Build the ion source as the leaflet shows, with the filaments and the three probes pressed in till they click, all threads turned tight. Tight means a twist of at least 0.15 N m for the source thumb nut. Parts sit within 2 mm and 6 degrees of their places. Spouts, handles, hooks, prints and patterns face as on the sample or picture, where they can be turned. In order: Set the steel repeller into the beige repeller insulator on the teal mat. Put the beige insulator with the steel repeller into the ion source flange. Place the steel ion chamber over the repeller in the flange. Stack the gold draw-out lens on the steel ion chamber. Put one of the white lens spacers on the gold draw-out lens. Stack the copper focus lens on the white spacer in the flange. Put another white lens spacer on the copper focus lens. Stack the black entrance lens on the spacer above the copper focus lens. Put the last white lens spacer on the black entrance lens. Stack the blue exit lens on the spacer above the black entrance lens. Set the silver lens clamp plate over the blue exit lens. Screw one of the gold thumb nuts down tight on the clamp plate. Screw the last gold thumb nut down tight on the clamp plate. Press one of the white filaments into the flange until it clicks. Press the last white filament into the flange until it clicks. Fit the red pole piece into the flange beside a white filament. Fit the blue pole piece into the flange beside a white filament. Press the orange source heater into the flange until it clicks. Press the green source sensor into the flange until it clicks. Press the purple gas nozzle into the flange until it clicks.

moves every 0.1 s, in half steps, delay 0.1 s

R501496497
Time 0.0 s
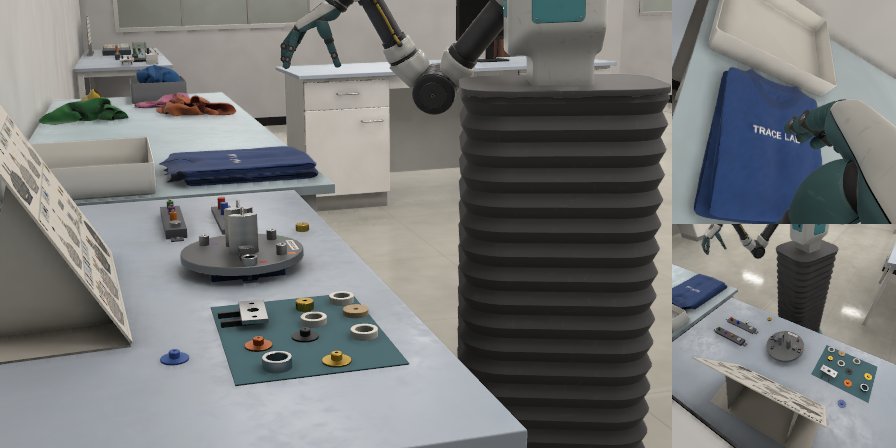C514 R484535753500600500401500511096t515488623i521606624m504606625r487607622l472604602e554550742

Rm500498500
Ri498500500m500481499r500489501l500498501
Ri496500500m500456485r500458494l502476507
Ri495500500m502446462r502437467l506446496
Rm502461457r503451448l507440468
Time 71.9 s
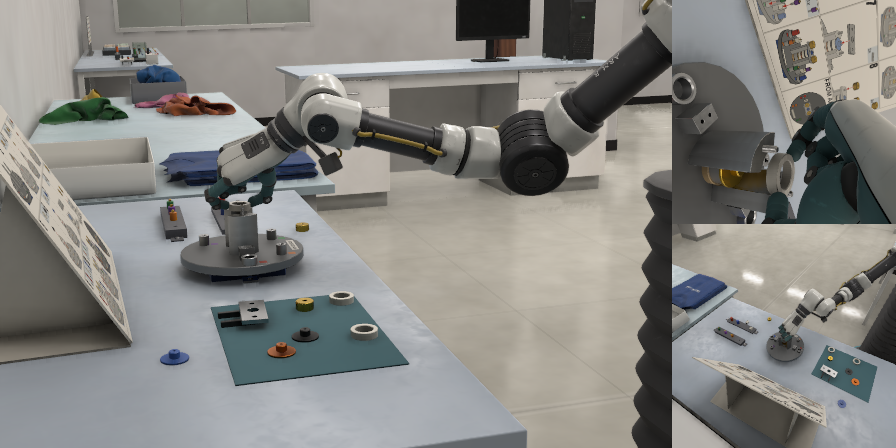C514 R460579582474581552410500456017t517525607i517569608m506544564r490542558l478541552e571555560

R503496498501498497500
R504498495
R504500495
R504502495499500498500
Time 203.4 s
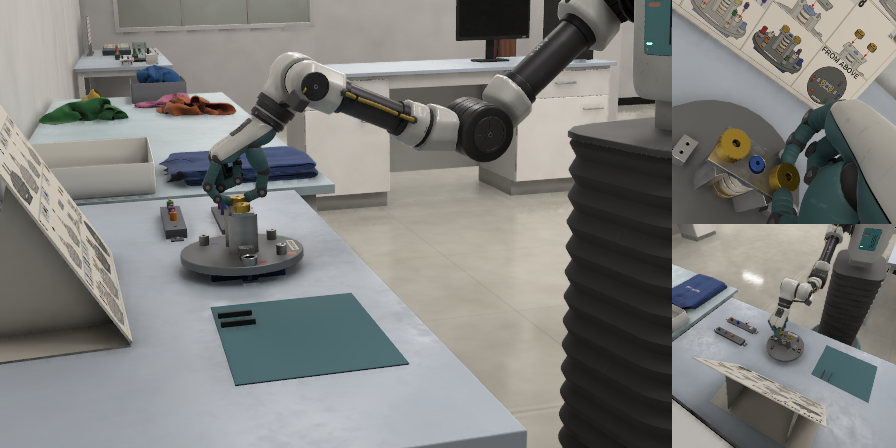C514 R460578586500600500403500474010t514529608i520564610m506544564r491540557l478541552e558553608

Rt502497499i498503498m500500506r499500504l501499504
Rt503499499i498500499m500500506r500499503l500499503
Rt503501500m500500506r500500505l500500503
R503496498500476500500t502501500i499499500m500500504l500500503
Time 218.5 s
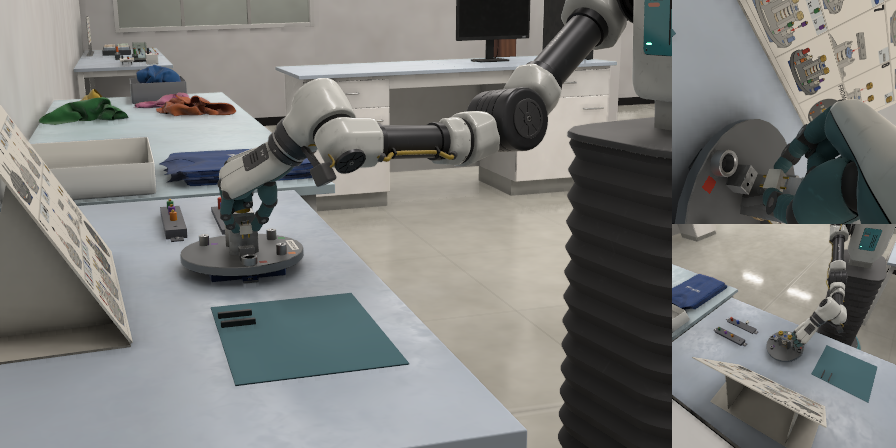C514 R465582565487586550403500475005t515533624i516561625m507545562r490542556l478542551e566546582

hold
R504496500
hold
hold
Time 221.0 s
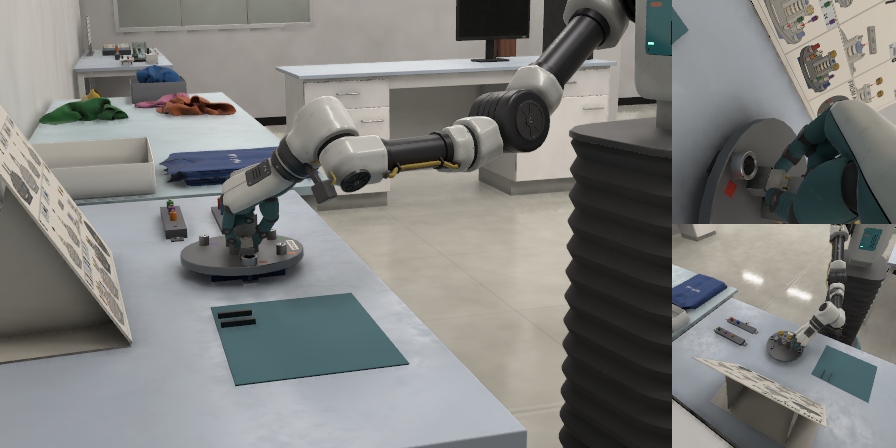C514 R466587565487586549403498476004t514534624i516561625m507545563r490543556l478542551e566547583

Rt506538480
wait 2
R502496499t504531485i506470485m500500499r500501499
R502494499t503524490i504477490l500500499
R502492499t502516494i503484494
R503490498t501513496i500487496
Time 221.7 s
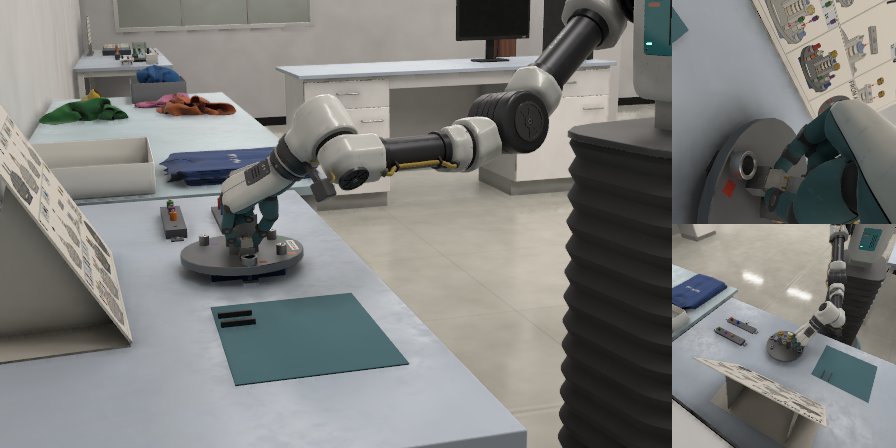C514 R466587565487586549403499476004t514534624i516561625m507545563r490543556l478542551e566547583

Rt499510497i498490497l501500500
Rt499508498i500492498
Rt500507498i501493498
Rt500506498i501494498m499500501r500499501l500500501
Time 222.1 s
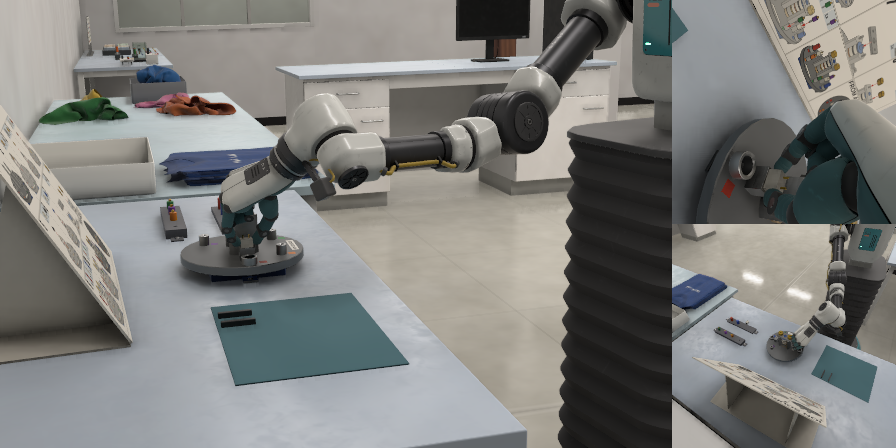C514 R466587565487586549403499476006t514532624i516562625m507545562r490544555l478542550e566548583

Ri501494498m499499502
Rt500503499i500497499m500500501
Rt500500501i500499500m501500499r500501499l500500499
Rt500498500i500502500
Rt500496500i500504500
Rt500494500i500506500m500499503r500499502l501499502
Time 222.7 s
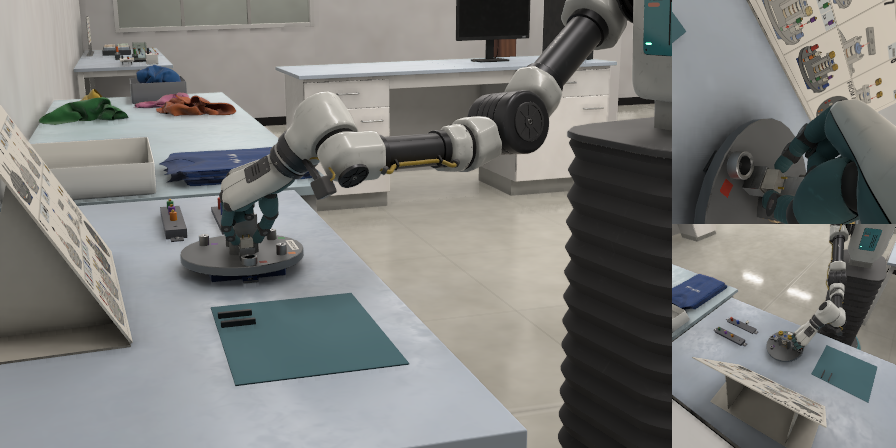C514 R466586565487586549403499476009t514530624i516564625m507545562r490544555l477542550e566548583

Ri499504500m499498507r500497504l501498503
Rm499499509r500499505l501499504
Rt501499500r500497505l500500505
Rm500500502r500499506l501499505
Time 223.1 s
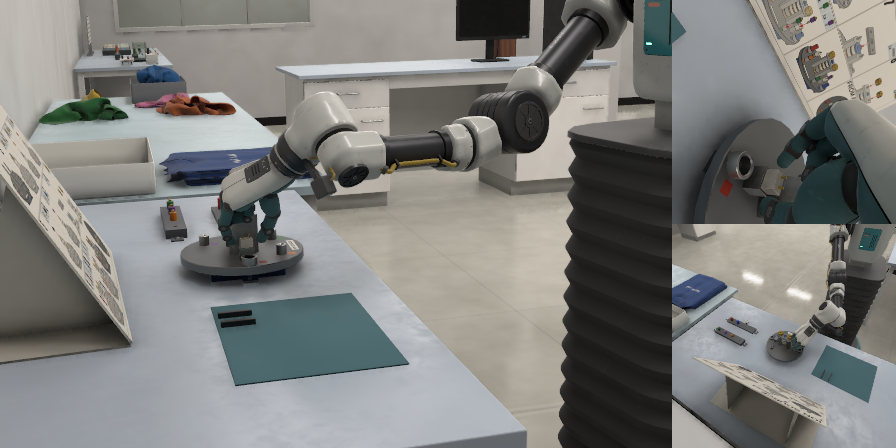C514 R466586565487586549403499476016t514525625i515569625m506543570r490541560l478540554e566547583

Rm500500502r500499505l500500503
R503490501m500500502r500500502l500500502
R503478501m500500502r500500501l500500501
R502460499497500499500m500501502
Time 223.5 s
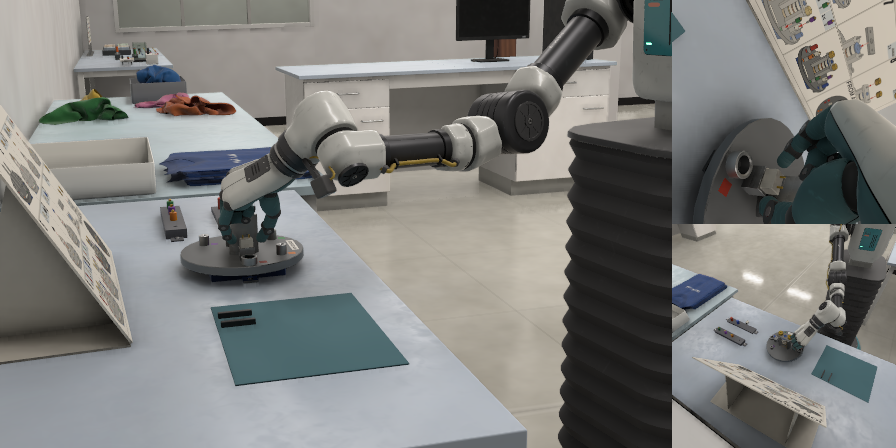C514 R466585565487586549403499476016t515525625i515569625m506543573r490540565l478540558e566547583

R502440499495500499500
R502418503490500499500l501499501
R502400511486500497500
R497408534483500494500
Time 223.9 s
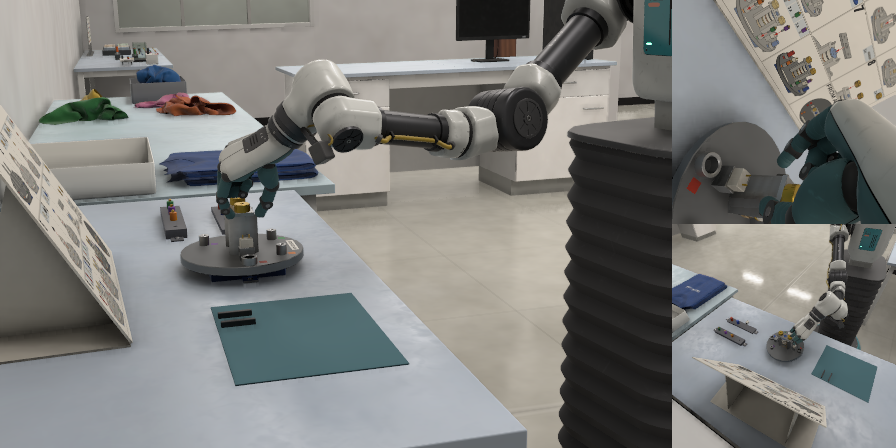C514 R466574565488589545403499476016t515525625i515569625m506544574r490540566l479539559e565546582

R492438568480500493500
R487476599478500494500
R486504613481500495500
R486516613484500496500
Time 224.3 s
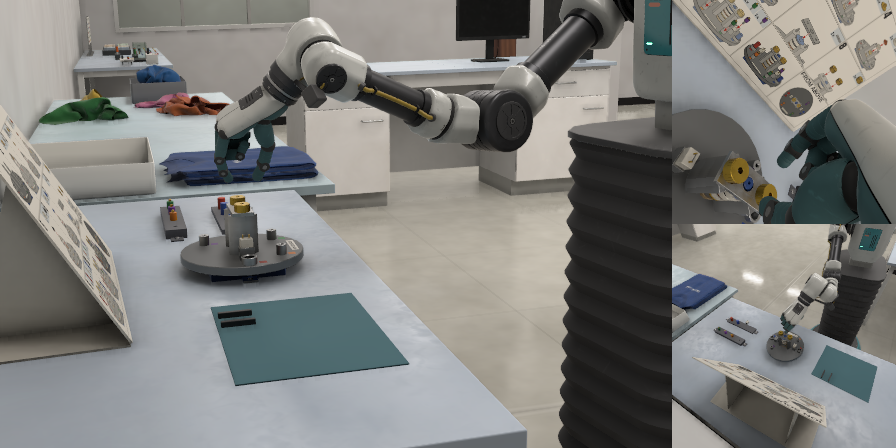C514 R463564579491594532403499476016t515525625i515569625m506544574r490540566l479539559e561547589

R488522612484500496500
R486522613483500494500
R486520613483500494500
R486520613484500496500
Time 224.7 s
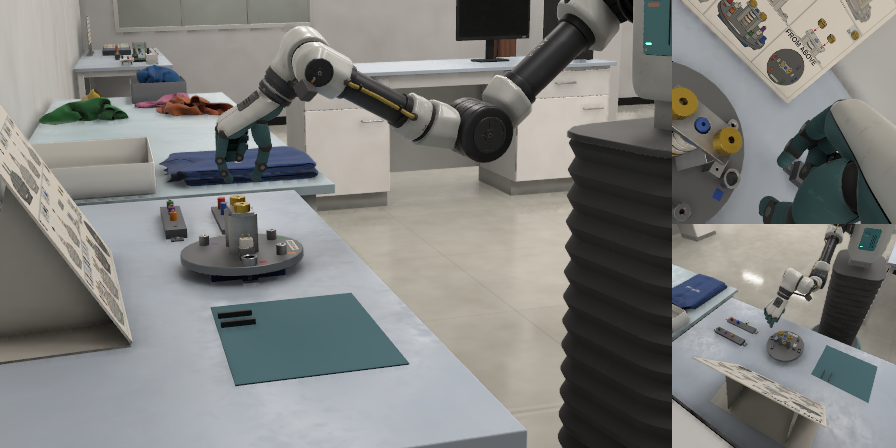C514 R461569598494597523403500476016t515525625i515569625m506544574r490540566l479539559e558553608

R486522613482500497500
R485522616482500497500
R484520614482500497500
R486522613483500494500
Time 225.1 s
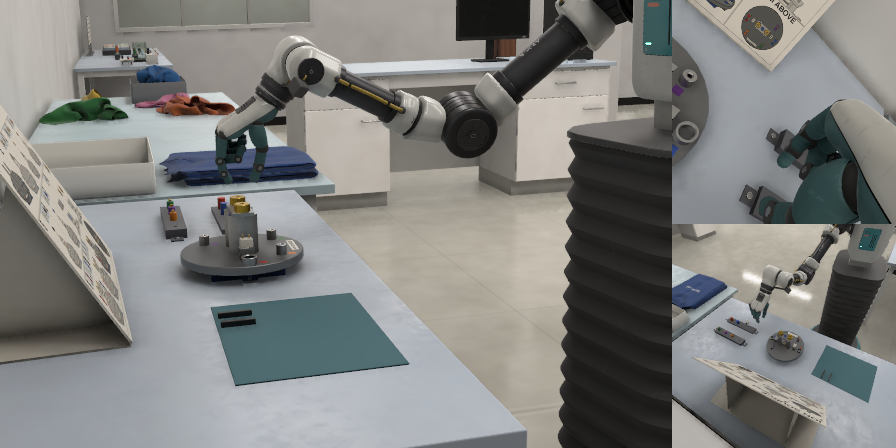C514 R457574622497599510403500476016t515525625i515569625m506544574r490540566l479539560e556554630

R486520613483500494500
R487528603484502496500
R489538588485502498500
R495548561490500499500
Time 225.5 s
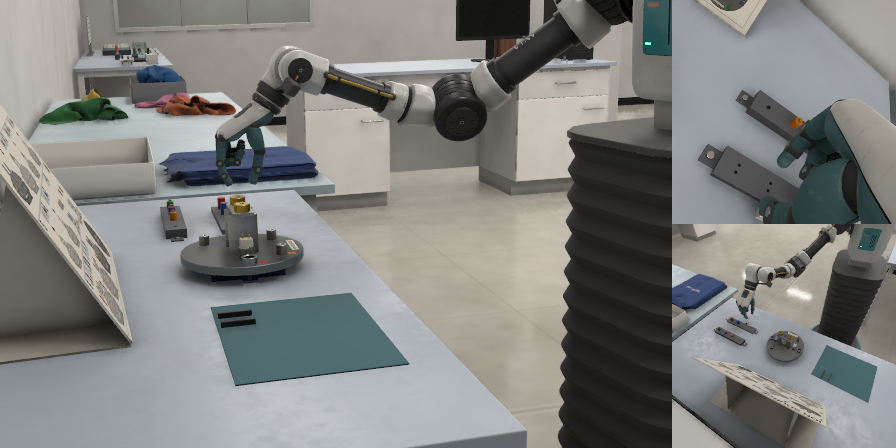C514 R454580643501600498403500477016t515525625i515569625m506544574r490540566l479539560e555549649

R499550533
R502540511
hold
hold
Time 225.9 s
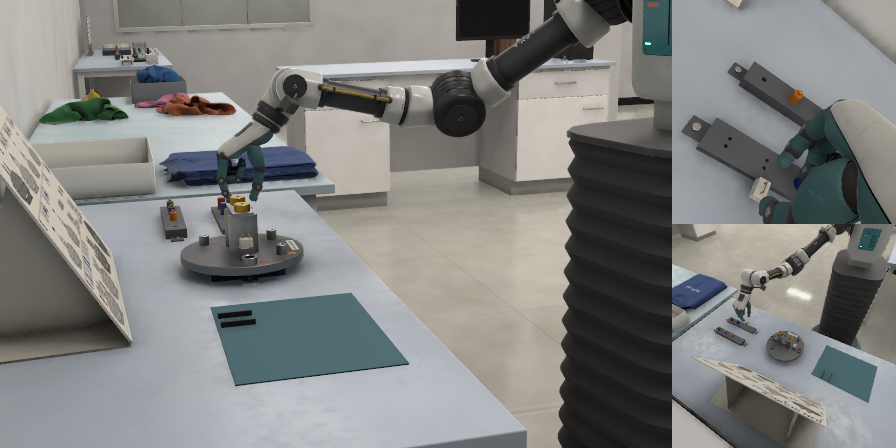C514 R453589649501600495403500476016t515525625i515569625m506544574r490540566l479539560e556548652

hold
R503506498
R503516498
R503520498
R503518501
